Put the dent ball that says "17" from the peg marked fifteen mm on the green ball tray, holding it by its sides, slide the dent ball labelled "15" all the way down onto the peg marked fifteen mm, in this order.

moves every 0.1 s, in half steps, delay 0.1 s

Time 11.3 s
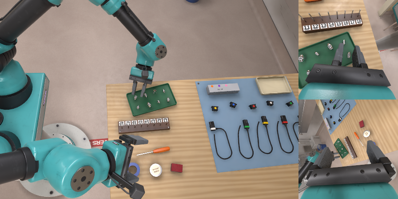C564 R506649278568569526480551416094 L503708356482563424403500524027

hold
hold
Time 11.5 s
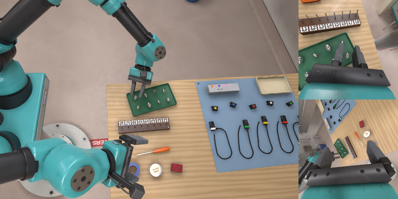C564 R506649278568569526480551416094 L503708356481563424403500524027

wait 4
L500506500
L498512500
L496518500500498500500
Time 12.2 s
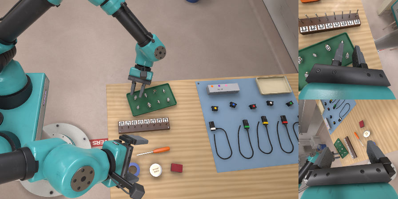C564 R506649278568569526480551416094 L503708356481563424403500524027

L496524502
L496530502500498500500
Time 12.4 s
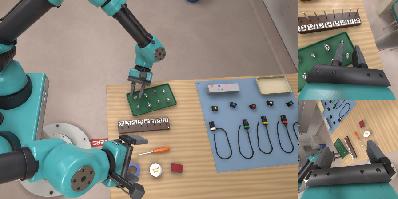C564 R506649278568569526480551416094 L503710356482563424403500523027

L496532500
L498526500
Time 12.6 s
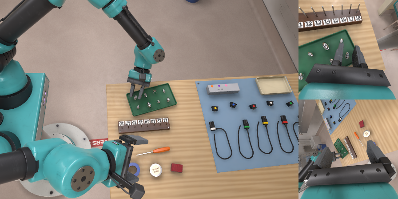C564 R506649278568569526480551416094 L502713356482563424403500523027

L500518500
L500512500
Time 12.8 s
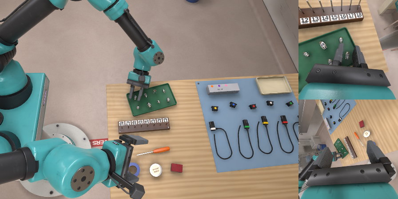C564 R506649278568569526480551416094 L502716356482563424403500523027

L500508500
hold
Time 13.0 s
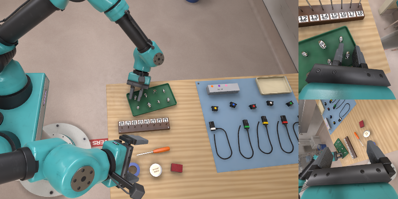C564 R506649278568569526480551416094 L502718356482563424403500523027

hold
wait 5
L500500500500504500496
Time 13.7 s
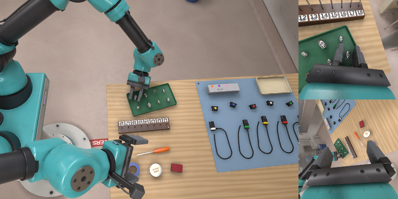C564 R506649278568569526480551416094 L502718356482563424403500523027

L500500500500508500500
L500500500500506500496
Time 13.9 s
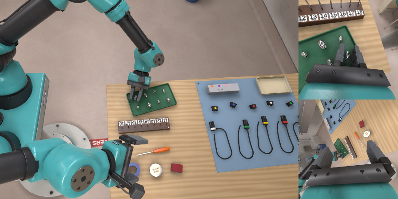C564 R506649278568569526480551416094 L502718356480563425403500526023

hold
L500500500500502500496
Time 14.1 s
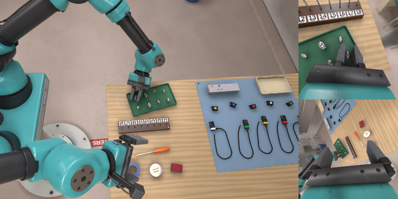C564 R506649278568569526480551416094 L502718356480563425404500526019

hold
L500500500500500500496
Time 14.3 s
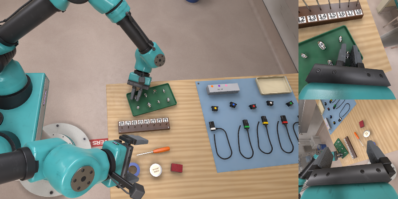C564 R506649278568569526480551416094 L502718356479563425404500527014

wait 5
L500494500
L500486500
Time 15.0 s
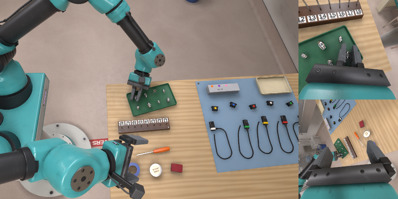C564 R506649278568569526480551416094 L502718356479563425404500527014

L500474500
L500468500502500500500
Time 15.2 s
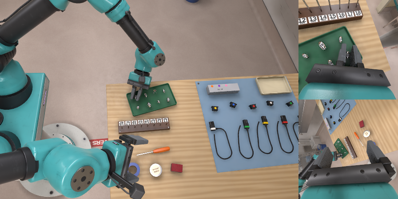C564 R506649278568569526480551416094 L502716356479563425404500527014

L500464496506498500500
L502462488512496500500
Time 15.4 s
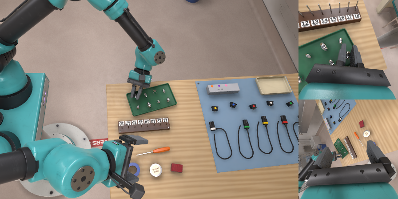C564 R506649278568569526480551416094 L502712356479564426404500527015

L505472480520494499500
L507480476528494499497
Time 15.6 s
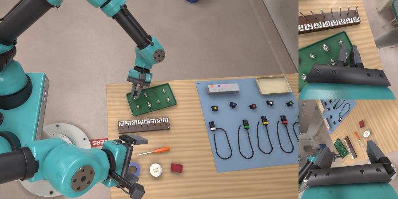C564 R506649278568569526480551416094 L502708354481568429403498525011

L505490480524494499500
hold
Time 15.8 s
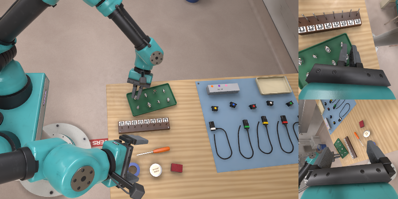C564 R506649278568569526480551416094 L503707352482573435403496523011

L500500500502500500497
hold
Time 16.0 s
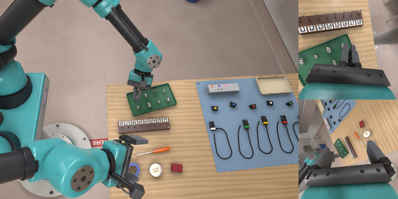C564 R506649279568569526480551416094 L503706351483577438402496521002

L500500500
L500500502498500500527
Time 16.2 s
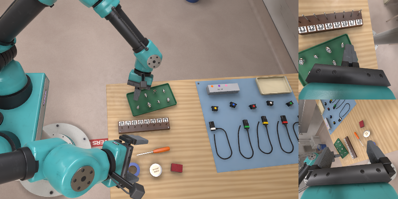C564 R506649278568569526480551416094 L503706351483577438402496522000

L500500504496500500500
L500502506492502500500
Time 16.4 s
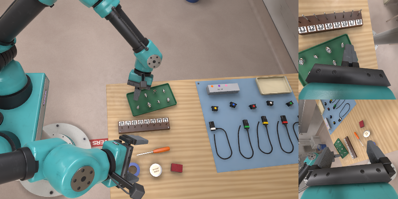C564 R506649278568569526480551416094 L503706351483576438402496522000

L500504510486504500500
L500506516482504501500
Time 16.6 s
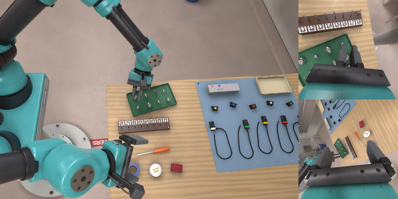C564 R506649278568569526480551416094 L503706352482575436403496522018

L501504518480504501500
L502504514484504502500
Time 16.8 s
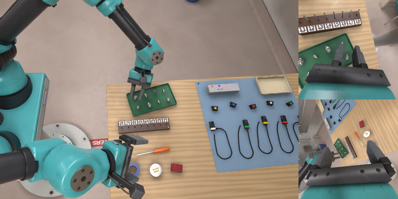C564 R506649278568569526480551416094 L503707354481569430403498525027

L500504510488504500500
hold
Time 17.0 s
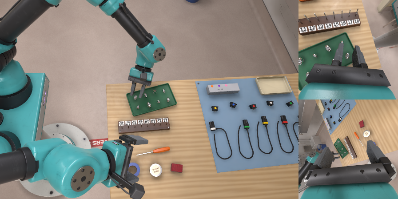C564 R506649278568569526480551416094 L503707355480565426403499526027

L500500502498500500500
hold
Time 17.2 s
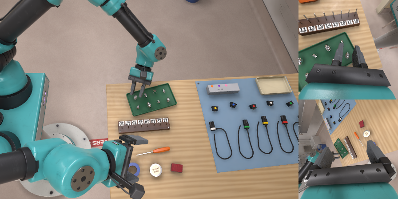C564 R506649278568569526480551416094 L503707356480563425404500527027

hold
hold
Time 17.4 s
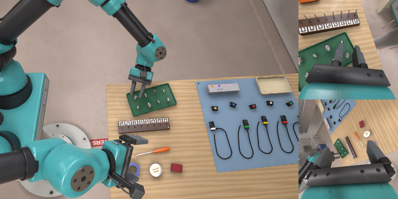C564 R506649278568569526480551416094 L503707356480563425404500526027

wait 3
L498506500500502500500
L498512500
L496522502502502500500
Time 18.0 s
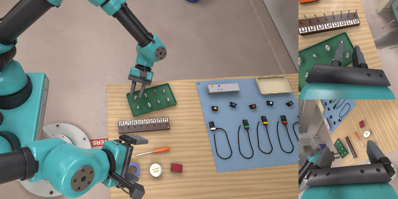C564 R506649278568569526480551416094 L503708356479563425404500527027

L494528502504502500500
L496532500
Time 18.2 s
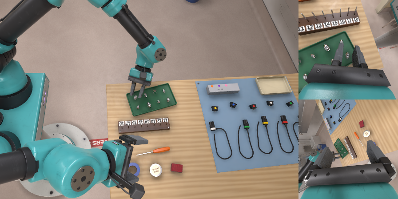C564 R506649278568569526480551416094 L502710356479564426404500527027

L496532500502502498500
L498526502
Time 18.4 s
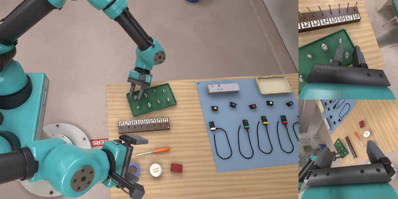C564 R506649278568569526480551416094 L502713356478564427404499528027

L500518500
L500512500
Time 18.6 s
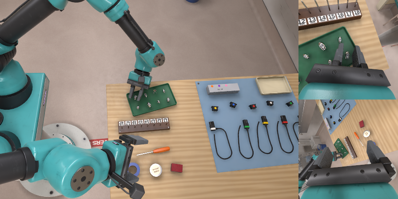C564 R506649278568569526480551416094 L502716356478565427404500529027

L500506500
hold
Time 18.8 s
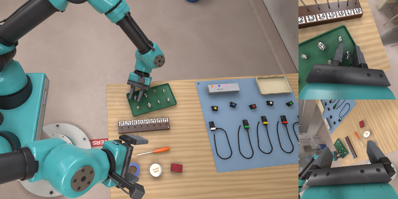C564 R506649278568569526480551416094 L502718356478565427404500529027

L500502500
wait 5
L500500500500500500496
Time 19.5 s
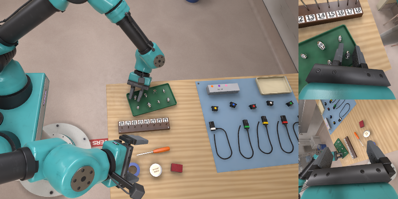C564 R506649278568569526480551416094 L502718356478565427404500529027

hold
L500500500500502500496
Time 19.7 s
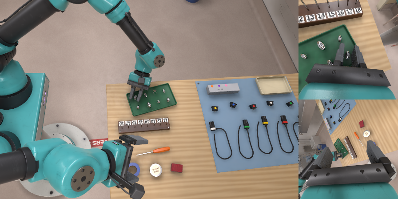C564 R506649278568569526480551416094 L502718356478565427404500529023

hold
L500500500500500500496
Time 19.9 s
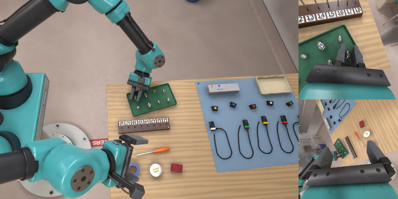C564 R506649278568569526480551416094 L502718356478565427404500529019

hold
L500500500500500500496
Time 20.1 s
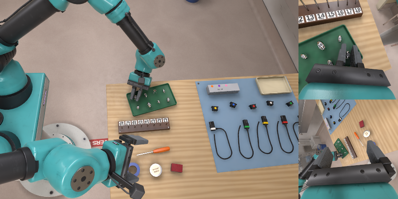C564 R506649278568569526480551416094 L502718356478565427404500529015

hold
hold
